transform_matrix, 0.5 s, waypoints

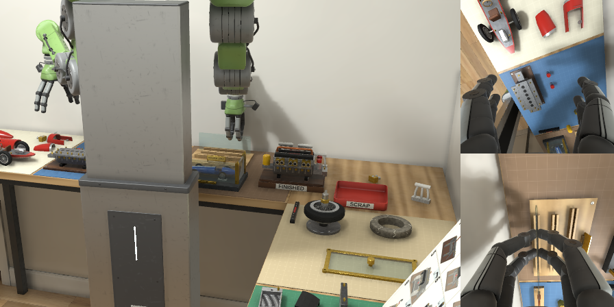R 633 -117 74, 0 0 -100, -100 8 0, 0, tips 18 -6 146, 18 6 147, -18 7 146, -18 -6 146. L 481 507 208, 0 0 -100, 90 -44 0, 126, tips 18 74 147, 18 -74 147, -18 -74 147, -18 74 147. Base. Camera -1383 -445 733, 93 16 -34, 17 -99 0
right matrix: -0.080 -0.997 0.001 0.633 -0.997 0.080 -0.005 -0.117 0.004 -0.001 -1.000 0.074; gripper: 0.000; thumb: 0.018 -0.006 0.146; index: 0.018 0.006 0.147; middle: -0.018 0.007 0.146; ring: -0.018 -0.006 0.146
left matrix: 0.441 0.897 0.000 0.481 0.897 -0.441 -0.005 0.507 -0.004 0.002 -1.000 0.208; gripper: 0.126; thumb: 0.018 0.074 0.147; index: 0.018 -0.074 0.147; middle: -0.018 -0.074 0.147; ring: -0.018 0.074 0.147
base: 0.000 0.000 0.000

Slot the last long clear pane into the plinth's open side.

right matrix: -0.080 -0.997 0.002 0.630 -0.997 0.080 -0.004 -0.117 0.004 -0.002 -1.000 0.140; gripper: 0.001; thumb: 0.018 0.019 0.129; index: 0.018 -0.031 0.120; middle: -0.018 -0.029 0.120; ring: -0.018 0.030 0.120
left matrix: 0.441 0.897 0.001 0.481 0.897 -0.441 -0.005 0.507 -0.004 0.003 -1.000 0.208
